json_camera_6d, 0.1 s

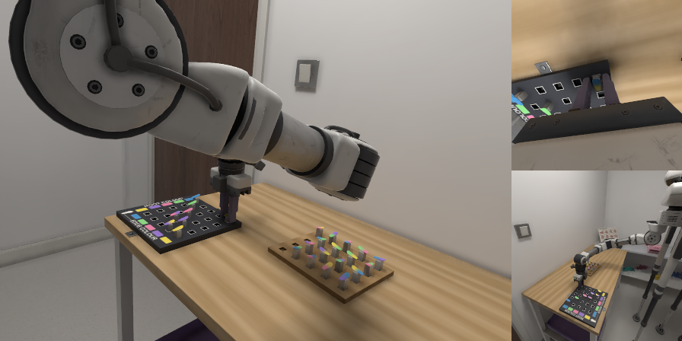R -73 118 852, -8 96 27, 69 25 -68, 22. Base. Camera 382, 9 -96 -27
{"arm": {"position": [-0.073, 0.118, 0.852], "rotation": [0.715, -0.135, 0.685, 0.694, 0.250, -0.675], "gripper": 0.022}, "base": [0.000, 0.000, 0.000]}

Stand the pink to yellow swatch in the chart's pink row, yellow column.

{"arm": {"position": [-0.066, 0.097, 0.845], "rotation": [0.715, -0.135, 0.685, 0.694, 0.250, -0.675], "gripper": 0.022}, "base": [0.000, 0.000, 0.000]}
